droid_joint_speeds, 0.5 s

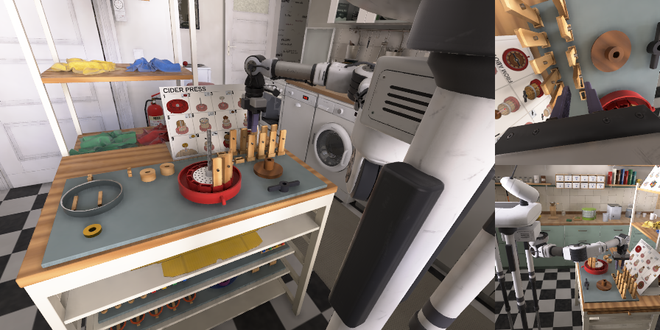R joints 45 103 -91 84 -76 91 126, 813 -25 156, -1 0 -100, -100 -5 1, 27. Torso joints 667. Base. Camera 31 349 477, 79 -37 -49, -39 -92 5

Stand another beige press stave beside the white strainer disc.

[0.00, -0.04, -0.04, 0.02, -0.04, -0.05, 0.01, 0.76, 0.000, 0.000, 0.000, 0.000]
